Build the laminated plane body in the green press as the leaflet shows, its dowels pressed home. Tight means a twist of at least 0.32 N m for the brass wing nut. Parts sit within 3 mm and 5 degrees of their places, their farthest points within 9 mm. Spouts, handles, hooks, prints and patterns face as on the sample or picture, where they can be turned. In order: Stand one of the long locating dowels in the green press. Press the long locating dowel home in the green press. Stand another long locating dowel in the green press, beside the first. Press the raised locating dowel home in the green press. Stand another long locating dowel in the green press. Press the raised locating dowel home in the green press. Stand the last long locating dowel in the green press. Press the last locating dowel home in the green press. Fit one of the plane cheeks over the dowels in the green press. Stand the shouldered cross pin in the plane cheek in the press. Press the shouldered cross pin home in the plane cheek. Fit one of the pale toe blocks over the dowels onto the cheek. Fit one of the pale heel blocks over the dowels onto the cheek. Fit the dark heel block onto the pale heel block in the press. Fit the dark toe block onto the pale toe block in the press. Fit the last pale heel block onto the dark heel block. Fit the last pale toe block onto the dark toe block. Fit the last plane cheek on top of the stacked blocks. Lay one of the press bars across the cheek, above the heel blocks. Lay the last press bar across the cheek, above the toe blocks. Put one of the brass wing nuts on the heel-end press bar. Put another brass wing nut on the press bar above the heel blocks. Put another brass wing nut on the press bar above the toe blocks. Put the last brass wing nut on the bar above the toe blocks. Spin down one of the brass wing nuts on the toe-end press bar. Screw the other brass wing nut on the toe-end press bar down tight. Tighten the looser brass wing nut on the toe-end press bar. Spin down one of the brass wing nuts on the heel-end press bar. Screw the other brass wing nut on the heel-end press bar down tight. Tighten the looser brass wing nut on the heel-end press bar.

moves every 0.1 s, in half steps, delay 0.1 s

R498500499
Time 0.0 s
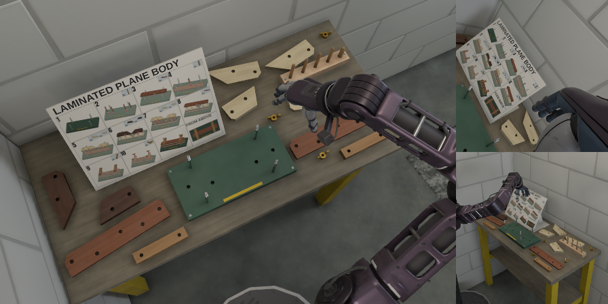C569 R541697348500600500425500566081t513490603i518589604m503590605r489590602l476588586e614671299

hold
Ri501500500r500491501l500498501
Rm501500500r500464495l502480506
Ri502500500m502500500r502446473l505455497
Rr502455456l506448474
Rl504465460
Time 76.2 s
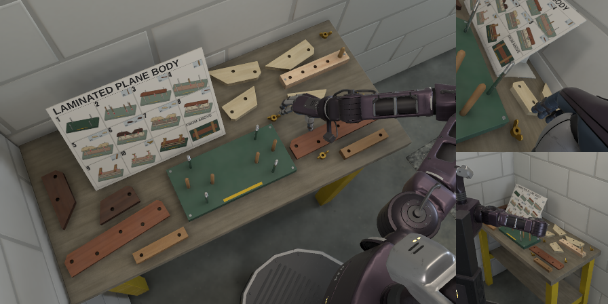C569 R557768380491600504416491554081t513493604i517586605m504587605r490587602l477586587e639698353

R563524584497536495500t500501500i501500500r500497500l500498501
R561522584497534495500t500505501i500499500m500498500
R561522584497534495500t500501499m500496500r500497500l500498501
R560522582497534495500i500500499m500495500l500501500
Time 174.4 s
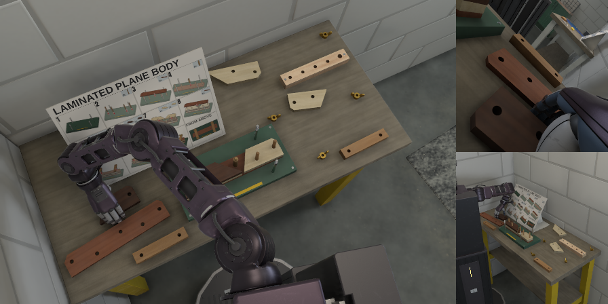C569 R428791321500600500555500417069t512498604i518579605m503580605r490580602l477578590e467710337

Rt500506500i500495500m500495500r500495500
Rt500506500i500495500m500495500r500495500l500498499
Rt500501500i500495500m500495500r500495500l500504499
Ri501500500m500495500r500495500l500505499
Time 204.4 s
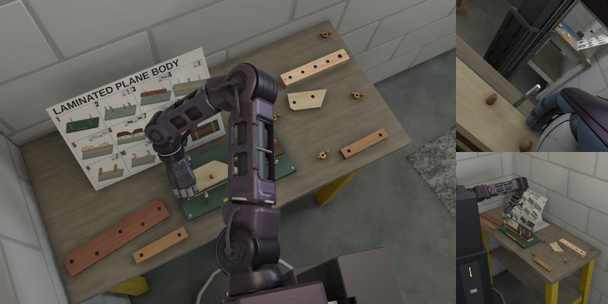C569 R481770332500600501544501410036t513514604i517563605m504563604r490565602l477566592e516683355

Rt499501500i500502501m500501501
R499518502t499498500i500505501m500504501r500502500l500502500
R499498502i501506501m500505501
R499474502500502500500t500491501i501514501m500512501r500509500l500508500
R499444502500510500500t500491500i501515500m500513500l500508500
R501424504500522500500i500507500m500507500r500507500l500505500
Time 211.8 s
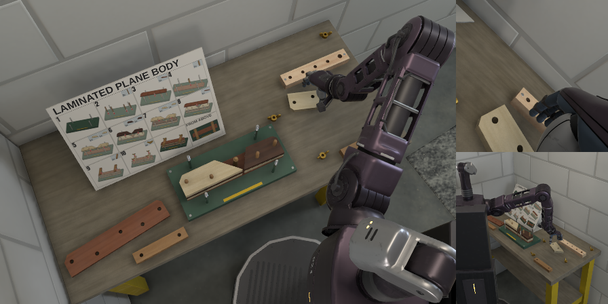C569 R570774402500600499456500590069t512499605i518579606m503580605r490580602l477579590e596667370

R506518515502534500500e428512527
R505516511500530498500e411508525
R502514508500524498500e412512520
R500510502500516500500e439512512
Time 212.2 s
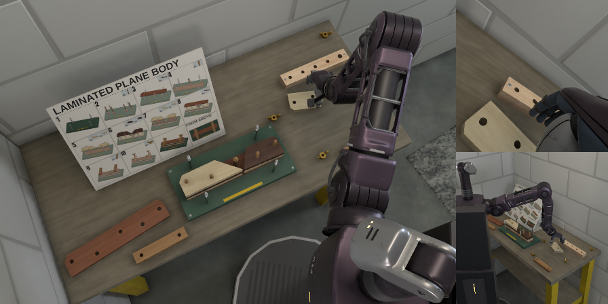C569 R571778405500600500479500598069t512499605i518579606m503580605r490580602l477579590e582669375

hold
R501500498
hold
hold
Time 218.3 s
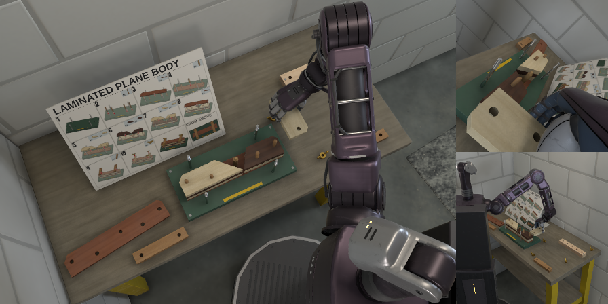C569 R548760378500600501413500452053t512504605i518570605m503570605r489570602l477567592e558655369

R482482477500460500500
R482482477500460500500
R482480477500460500500
R482482477498460500500
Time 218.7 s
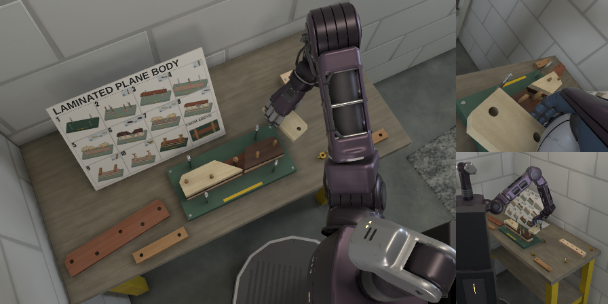C569 R545756374500600501430500429053t512504605i518570605m503570605r489570602l477567592e552653366

R483482479498460500500
R483488479500460500500t501526497e499492494
R482494477500460500500e514492499
R484498477500462500500e517498504
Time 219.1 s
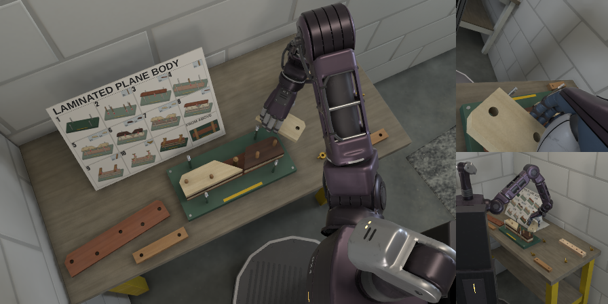C569 R541754370500600500453500412053t512504605i518570605m503570605r489570602l477567592e548651363

R485500479500462500500e505502503
R483502479500460500500e501504504
R482504477500460500500e503506505
R482502477500460500500e501508506
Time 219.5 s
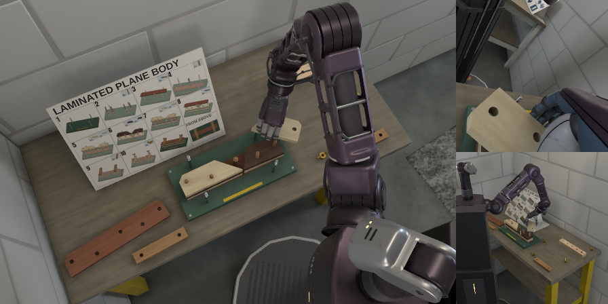C569 R538754366500600500479500402053t512504605i518570605m503570605r489570602l477567592e550650364

R482502477500462500500e497508505
R483504479500462500500e493508504
R482504477500460500500e493510504
R482504477500460500500e491510504
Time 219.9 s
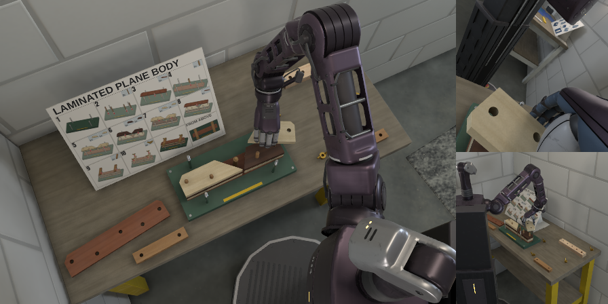C569 R534755362500600500507500400053t512504605i518570605m503570605r489570602l477567592e549651364

R484506477500462500500e487514505
R485518479500462500500e482522510
R485530481500464500500e474530510
R489536486500474500500e471532509
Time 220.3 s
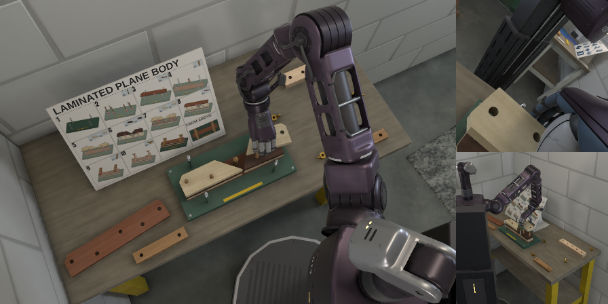C569 R531758358500600500535500406053t512504605i518570605m503570605r489570602l477567592e546654365

R494532491500484500500
R499518494
hold
hold
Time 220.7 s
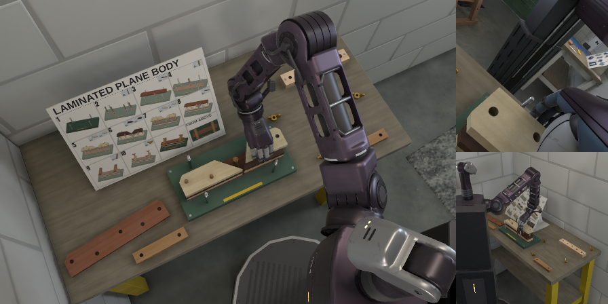C569 R529763357500600500544500410053t512504605i518570605m503570605r489570602l477567592e541659367

hold
R500498498
R499500496
R497504497501500498500
R497510495503500495500
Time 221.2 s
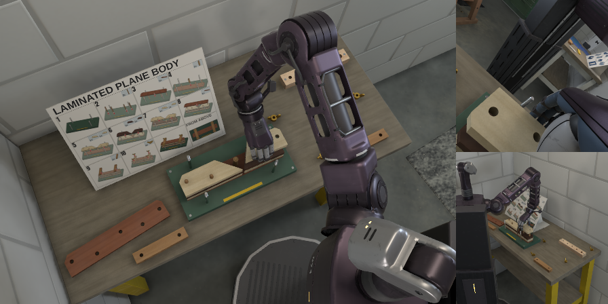C569 R529764356500600500544500410053t512504605i518570605m503570605r489570602l477567592e541659367

R497512495503500493500
R499510494
R501510496500498498500
R501510496500496500500
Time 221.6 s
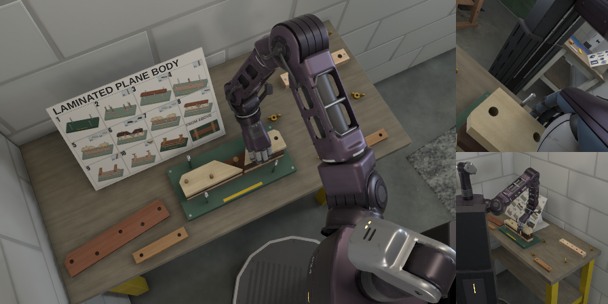C569 R529766356503600501544499410053t512504605i518570605m503570605r489570602l477567592e538661366

R501510496
hold
R500496498
hold
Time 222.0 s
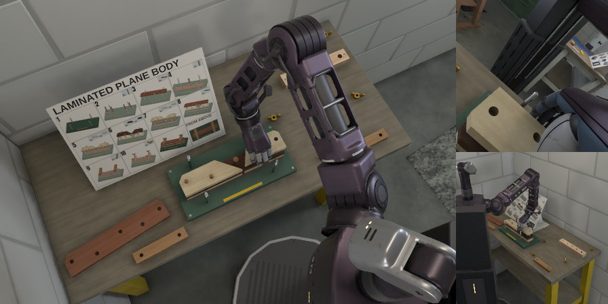C569 R529767356503600501546499411053t512504605i518570605m503570605r489570602l477567592e537663367

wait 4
Rt501515499i500491499m501496499r500498500
R501498498500502500500t500501500i500499500m500499500r500499500
Rt500498500i500502500m500502500r500502500l500502500
Rt500496500i500504500m500504500r500504500l500504500
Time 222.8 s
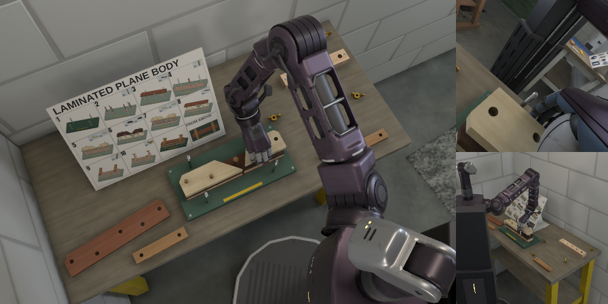C569 R529767356504600501545499411056t512502605i518570605m503570605r489570603l477567592e537663367

Ri500504500m500504500r500504500l500504500
Rr500503500l500503500
Rt500501500i500505500m500505500r500506500l500509499
hold
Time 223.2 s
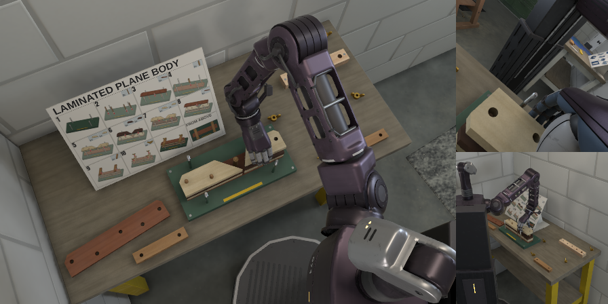C569 R529767356503600501545499411063t512499605i518575605m503575606r489574603l477571592e538662367

R500494498l500505499
R500486498l500502499
R501480498
R501480498
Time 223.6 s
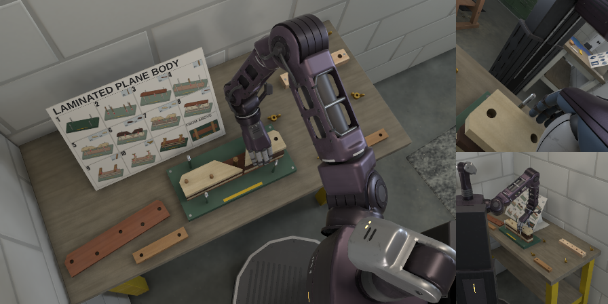C569 R529765356503600501545499411065t512501605i518578605m503578605r489579603l477578590e538661366

R498486499500500502500t500509500i500489500m500490500r500491500l500490502e515494503
R487494499499502506500t500511500i500488500m500488500r500489500
R485498499i500489500m500489500r500489500l500491501
R491498498499502504500t500502500r500496499l500496500
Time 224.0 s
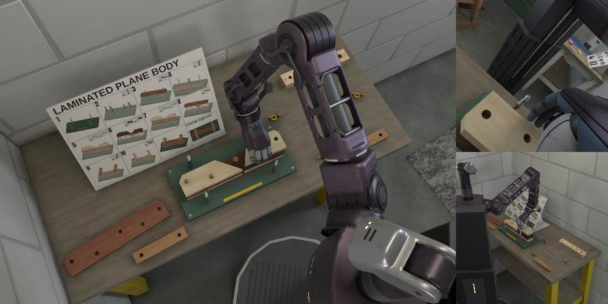C569 R528763356501600500544500410048t512509605i518568605m503569606r489570603l477570592e541660366

Rt500503500r500497500
Rt500501500i500499500r500498500
Rt501508499i500495499m500497499r500496500l500498500
Rt500501500i500499500m500499500r500497500
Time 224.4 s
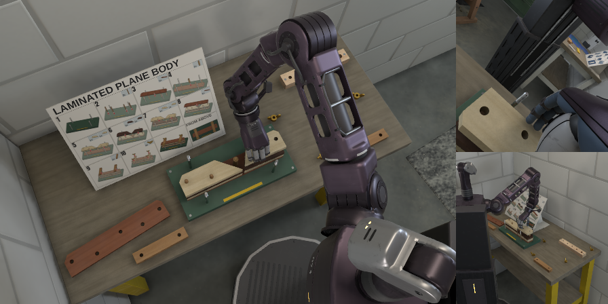C569 R527763356500600500544500410042t512512605i518565605m503566606r489566602l477568592e541660367

Rt501511498i500493499m500496499
Rt499500500i500501500m500499500
R501506498i500501500
R501518498t500496501
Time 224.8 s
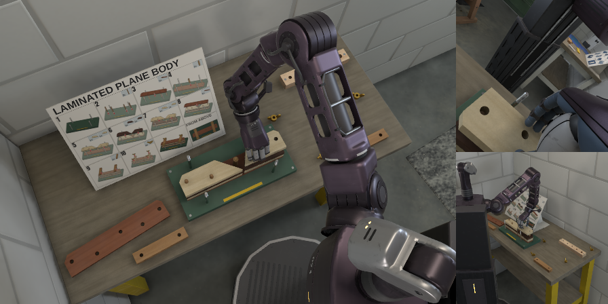C569 R527763356500600500544500410032t513518604i518561605m503563605r489564602l477566592e541660367

R501530498
R501540498
R501542498
R500538500m500502501
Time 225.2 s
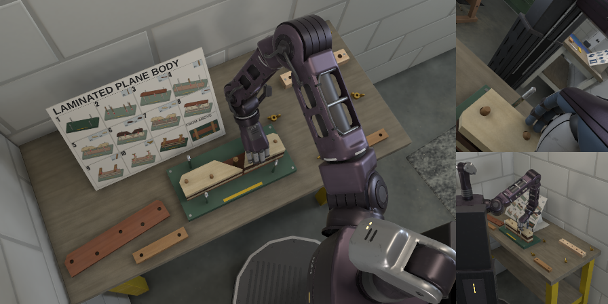C569 R527768355500600500544500410036t513514605i518563605m503562604r489564602l477566592e540664368

R500530500t499501500
Rt499502500
Ri499502501
Ri499503502
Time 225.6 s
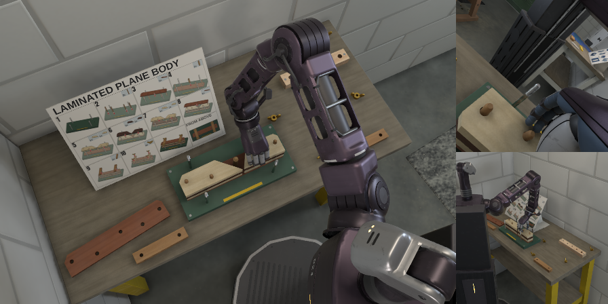C569 R527770355499600501544501410037t513513605i518562604m503562604r489564602l477566592e539666369

Rt499504500i499503502m500503502
R499522502t499501500i500507502m500506502r500503500l500502500
R498506500i500508501m500507501
R498486500t500498500i500511501m501509501r500505500l500504500
